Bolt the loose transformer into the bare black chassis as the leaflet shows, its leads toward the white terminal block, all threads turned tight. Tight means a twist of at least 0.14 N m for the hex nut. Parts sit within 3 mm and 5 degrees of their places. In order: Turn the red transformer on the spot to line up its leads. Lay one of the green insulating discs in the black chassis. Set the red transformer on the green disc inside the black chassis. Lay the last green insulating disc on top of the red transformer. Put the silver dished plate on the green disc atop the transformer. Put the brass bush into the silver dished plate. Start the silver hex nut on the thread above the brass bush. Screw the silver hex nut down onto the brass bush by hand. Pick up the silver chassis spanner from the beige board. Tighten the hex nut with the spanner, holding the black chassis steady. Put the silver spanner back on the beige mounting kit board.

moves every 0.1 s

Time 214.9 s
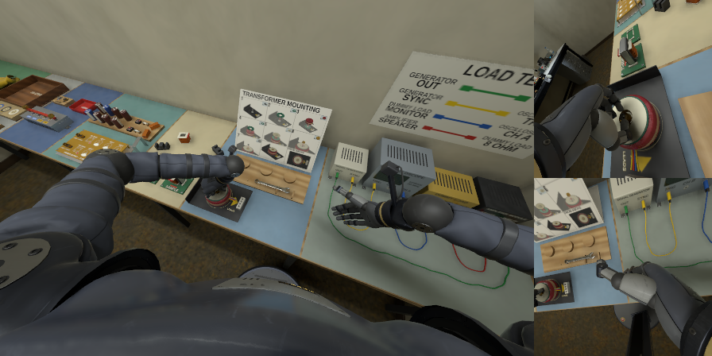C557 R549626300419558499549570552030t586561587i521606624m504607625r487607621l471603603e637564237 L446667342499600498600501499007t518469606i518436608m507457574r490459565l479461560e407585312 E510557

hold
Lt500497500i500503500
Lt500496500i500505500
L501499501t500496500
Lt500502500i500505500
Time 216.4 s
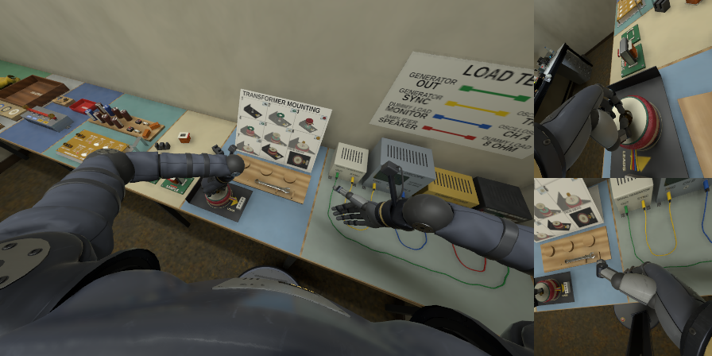C557 R549626300419558499549570552030t586561587i521606624m504607625r487607621l471603603e637564238 L446667342499600498600501500001t518466606i520442608m507457568r491460560l480461555e408585312 E510557

L500501500500502500500
L499501501500521500500m500500497r499499497l500499498e493491501
L499501502500543499500
L499501502500554499500
L499501501499556499500m500499498r500499499l500499499e473480490
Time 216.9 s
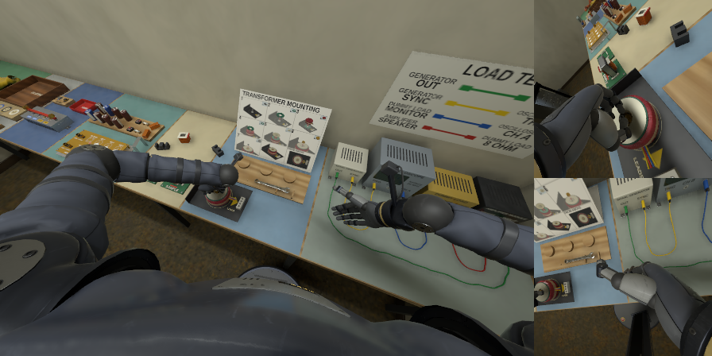C557 R549626300419558499549570552030t586561587i521606624m504607625r487607621l471603603e637564238 L446667343500600499587500450001t518466606i520443608m507457564r490459557l479460552e401580311 E510557

L499501502499556499500
L499501502499556499500e469475484
L499501502500556499500m500499499r500499499l500499499
L499501502500556499500e473475482
L500501502500557499500e477481481
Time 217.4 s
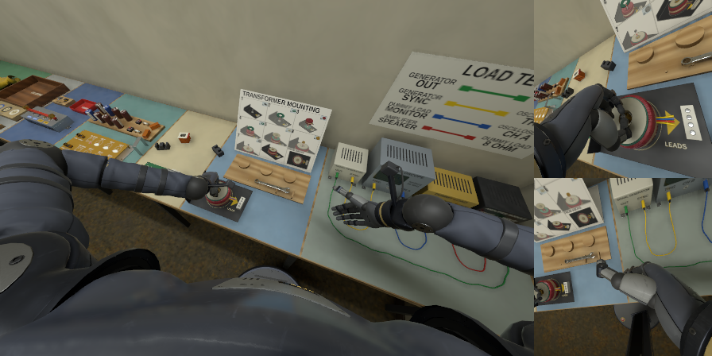C557 R549626300419558499549570552030t586561587i521606624m504607625r487607621l471603603e637564238 L446667343499600498511498401002t518466606i520443608m507455563r490458556l478459551e386567303 E510557

L500501502499557499500
L500502502499556498500e499476505
L501502502500556498500
L501501503501556498500
L501501503500556498500e527486528
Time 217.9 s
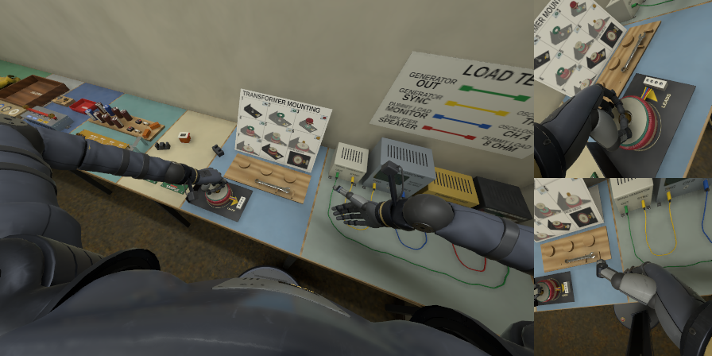C557 R549626300419558499549570552030t586561587i521606624m504607625r487607621l471603603e637564238 L447667343500600498413499450002t518467606i520443608m507455562r490458556l478458551e388554307 E510558

L501500502499557499500e522502519
L501501501499557500500e518517513
L501502501499556500500e518525510
L500502501500556500500e521530511
L500502501500556499500e528526515
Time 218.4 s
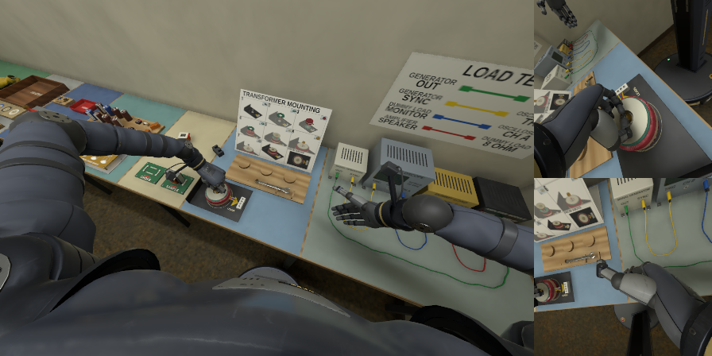C557 R549626300419558499549570552030t586561587i521606624m504607625r487607621l471603603e637564238 L447667343499600498414500550002t519467607i520443607m507455562r490458556l478458551e398563315 E510557

L500502501499553499500
L500502501499535500500
L500502502500514500500
hold
hold
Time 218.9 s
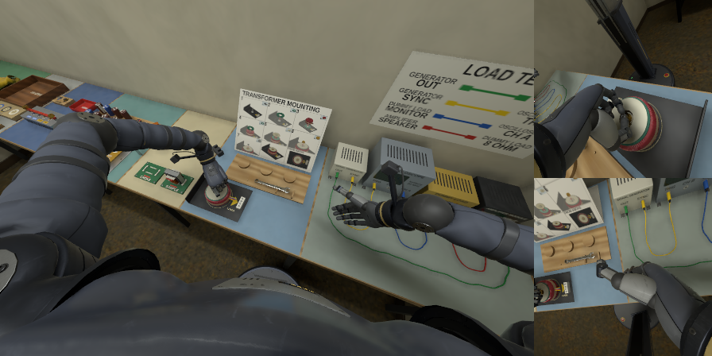C557 R549626300419558499549570552030t586561587i521606624m504607625r487607621l471603603e637564238 L447666342499600498450501587002t519466606i520443607m507455562r490458556l478458551e407566320 E510557

L499500500500500500500
hold
hold
hold
L500501501i501507497
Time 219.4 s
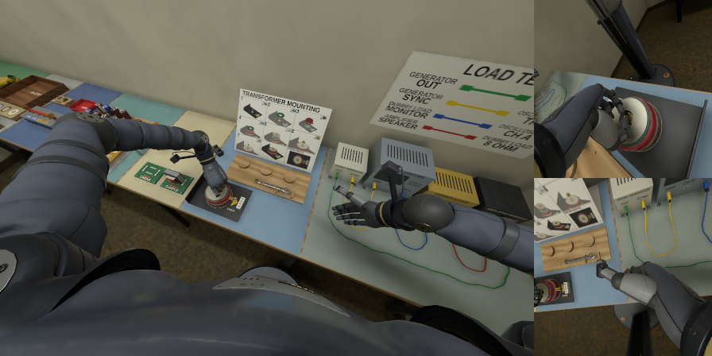C557 R549626300419558499549570552030t586561587i521606624m504607625r487607621l471603603e637564238 L447666342499600498450501587002t518466606i520443608m507455562r490458556l478458551e407566319 E510557

Lt500497499i500503499
Lt500501500i500499500
Lt500502500i499498500
Lt500504501i500497500
L500500500t500503500i500496500
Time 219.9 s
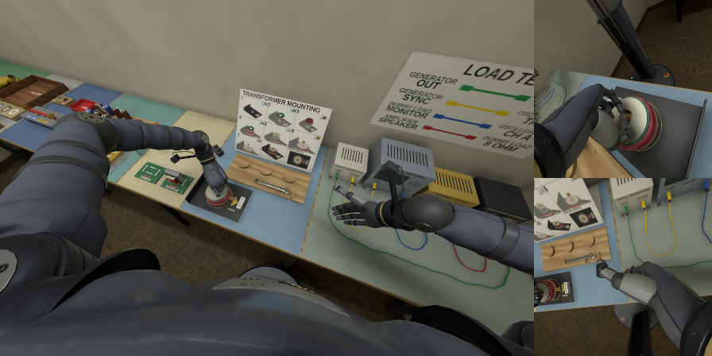C557 R549626300419558499549570552030t586561587i521606624m504607625r487607621l471603603e637564238 L447667342499600498450501587005t518468607i519441608m507455562r490458556l478458551e407566319 E510557

hold
Li499497500m500501504r500502502l500501501
Lm500501506r500502506l500502505
Lt499500500l500502504
L500501501500499500500i499500500m500500506l500500505
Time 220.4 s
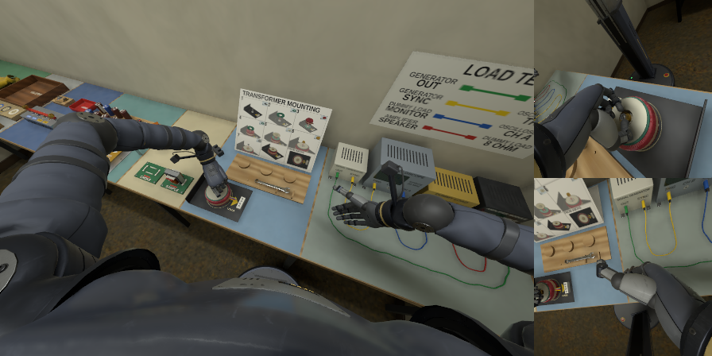C557 R549626300419558499549570552030t586561587i521606624m504607625r487607621l471603603e637564238 L447666342499600498450501587008t518470606i519437608m507456567r490460561l478460554e407566319 E510557

L500502501500483501500i499500500m500500506r500500502l501501504
L501501501501461501500r500500502l501501504
L499500501501448501500m500500503r500500502
L499499500501444501500r500500502
L499499500501444501500r500500502l500500501
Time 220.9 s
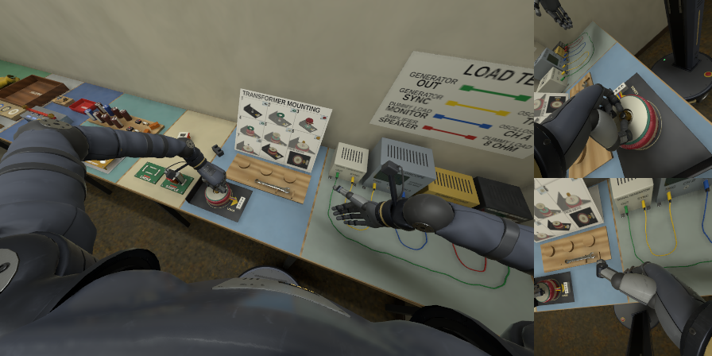C557 R549626300419558499549570552030t586561587i521606624m504607625r487607621l471603603e637564238 L447667343498600498411499545008t518470606i518437608m507456574r490460564l479461559e393564311 E510557

L500499501501444500500r500500502e473486478
L500499501501446500500
L501499500501450501500
L501499500501458500500
L500499501501470500500e503491504
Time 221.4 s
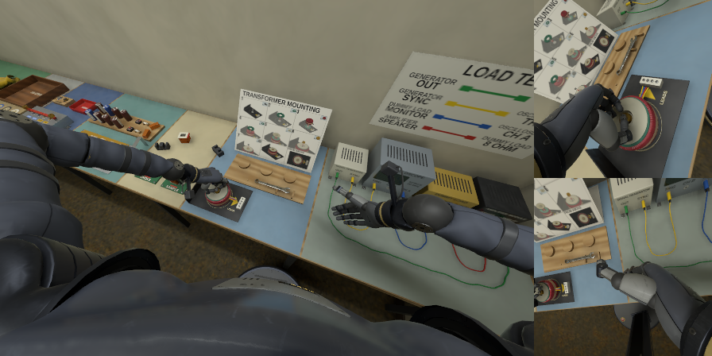C557 R549626300419558499549570552030t586561587i521606624m504607625r487607621l471603603e637564238 L447667343499600497416498445008t517470606i518437608m507456574r490460566l479461560e388554307 E510557

L498500500501480501500t500499500
L498501499500483501500
L499501499500485501500e497507496
L500500500500485501500
L500500501500485500500e495508494
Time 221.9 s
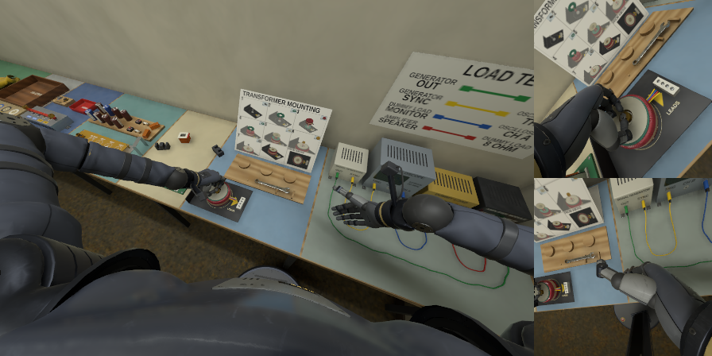C557 R549626300419558499549570552030t586561587i521606624m504607625r487607621l471603603e637564238 L446667343499600497439497421007t518469606i518437608m507456574r490460566l479461560e386556306 E510557

L501500501501481500500e494513492
L500500500501467501500e493524488
L500500500501452501500e497534489
L499500499501446501500
L500500499501444502500
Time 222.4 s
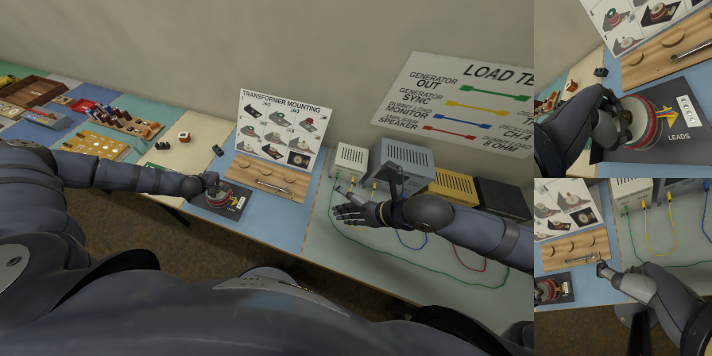C557 R549626300419558499549570552030t586561587i521606624m504607625r487607621l471603603e638564238 L446667343500600497504498400007t517469606i518437608m507456574r490460566l479461560e386568302 E510558

L501500500500444502500
L501500500500444502500e532524519
L501500500501444502500
L501500500502444502500e532522514
L501500500501444502500
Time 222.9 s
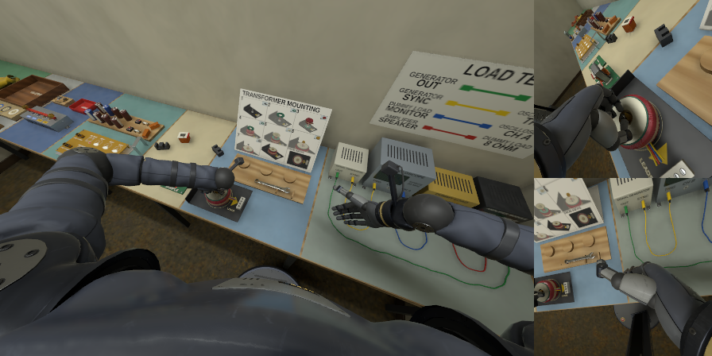C557 R549626300419558499549570552030t586561587i521606624m504607625r487607621l471603603e637564238 L445667342499600498589499454007t517469606i518437608m507456574r490460566l479461560e401582310 E510557

L501500500501449501500
L501500500500470501500
L500500501500490501500e506501503
L500500500
L500500500
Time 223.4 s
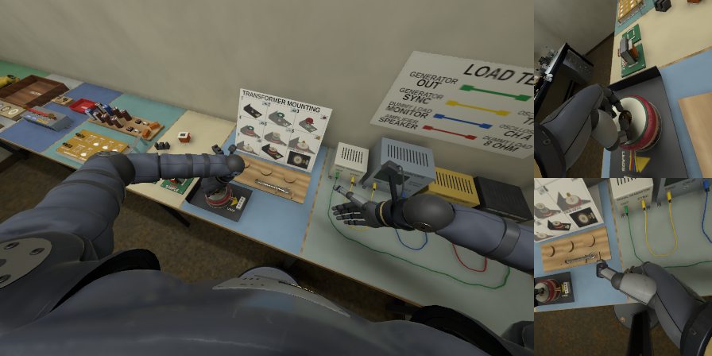C557 R549626300419558499549570552030t586561587i521606624m504607625r487607621l471603603e637564238 L446667342499600498600501500007t517469606i518437608m507456574r490460566l479461560e408586312 E510557

Lt500496500i500505500
hold
L500500500t500496500i501505500
Lt500502500i500505500
Lt500502499i500501499
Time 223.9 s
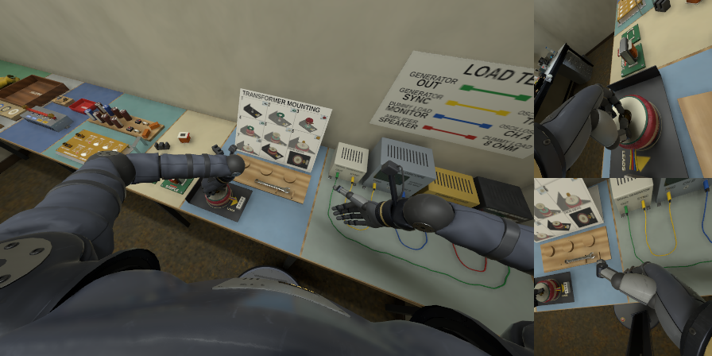C557 R549626300419558499549570552030t586561587i521606624m504607625r487607621l471603603e637564238 L446667342499600498600501500002t517466607i518441608m507456574r490460566l479461560e408586312 E510557

Lt501498498i501503498m500500499r500500499l500500499
Lt501494497i501505496m500500497r500500497l501500497
Lt501493497i501506497
Lt500493497i501507496m500500497r500500497l501499497
Li501508496m500500497r500500497l501499497
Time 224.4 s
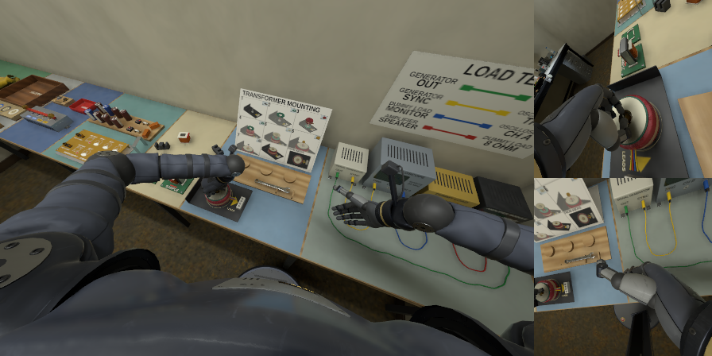C557 R549626300419558499549570552030t586561587i521606624m504607625r487607621l471603603e637564238 L446667342499600498600501500002t518466606i518442607m507456571r490460563l479461557e407586312 E510557

Lm500500497
Lm500500497r500500497l500500498
L500500500500505500500m500500497r500500497l500500498
L499501500500526499500
L499501501499546499500m500500497r500499498l500499498e480484496
